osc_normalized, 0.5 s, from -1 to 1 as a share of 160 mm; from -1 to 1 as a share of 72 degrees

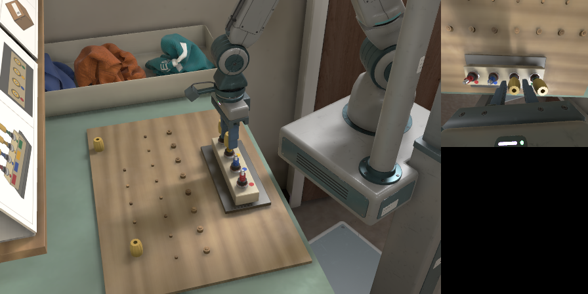R 224 326 107, 0 -1 -100, 97 -25 0, 33. Base. Camera -544 916 867, 63 -46 -63, -59 -81 0

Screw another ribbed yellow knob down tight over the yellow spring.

[-0.001, -0.004, -0.001, 0.000, 0.003, -0.148, 0.67, 0.000, 0.000, 0.000]
